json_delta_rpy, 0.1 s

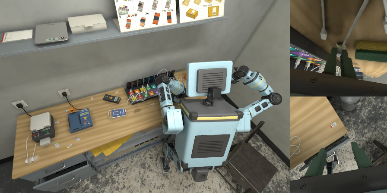R 432 -347 1106, 26 1 -97, -1 -100 -1, 55. L 440 164 850, 13 67 -73, -98 20 0, 10. Base. Camera -433 529 2036, 61 -9 -78, -7 -100 6

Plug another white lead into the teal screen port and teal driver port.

{"left": {"position": {"x": 1.4, "y": 1.8, "z": 17.7}, "rotation": {"roll": -1.6, "pitch": 0.1, "yaw": 0.2}, "grip": 0.00}}
